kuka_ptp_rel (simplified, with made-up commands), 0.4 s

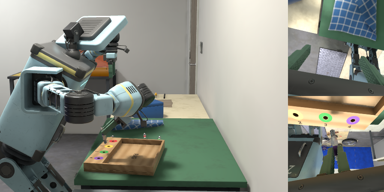R joints 116 62 -89 117 -50 114 51, 302 -294 136, -72 2 -69, 14 -97 -18, 9. L joints 72 95 -1 135 -54 116 -128, 255 387 270, 0 0 -100, 0 -100 0, 110. Torso joints 386. Base. Camera 506 -1806 557, -3 98 -18, 100 3 0

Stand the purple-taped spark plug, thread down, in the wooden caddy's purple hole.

R: PTP_REL {A1 4.54, A2 3.18, A3 -12.72, A4 -3.99, A5 0.55, A6 1.09, A7 3.15}
R: GRIP(0.0)
L: PTP_REL {A1 1.04, A2 -0.25, A3 -1.27, A4 0.10, A5 -0.23, A6 0.06, A7 0.07}
SET_torso({t1 1.2})
